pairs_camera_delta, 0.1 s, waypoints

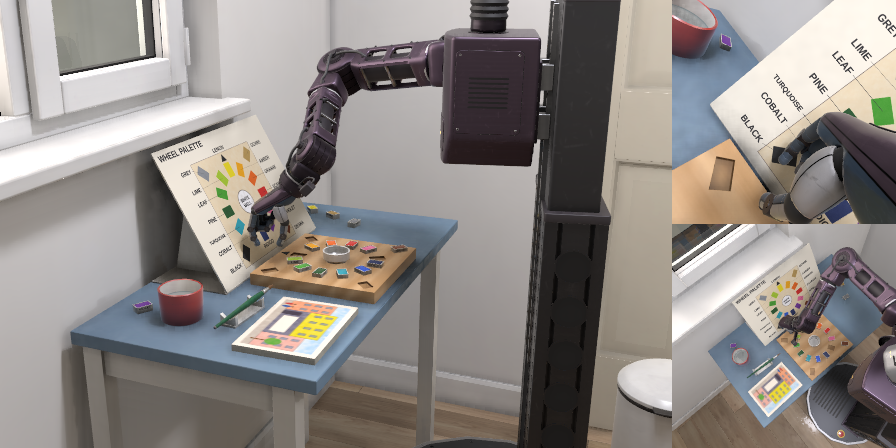R -136 34 1646, 0 95 32, -100 -3 9, 19, tips 12 17 104, 13 62 105, 5 36 62, -8 33 56, -18 33 50. Base. Camera 623, -1 -95 -31

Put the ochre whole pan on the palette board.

position x=+54 y=-51 z=+149 rotation rx=-0.3 ry=-16.0 rz=-5.4 grip=-1 thumb thumb_x=+0 thumb_y=+0 thumb_z=+0 index index_x=+0 index_y=+0 index_z=+0 middle middle_x=+0 middle_y=+0 middle_z=+0 ring ring_x=+0 ring_y=+0 ring_z=+0 little little_x=+0 little_y=+0 little_z=+0 | base forward=+0 left=+0 turn_left=+0.0
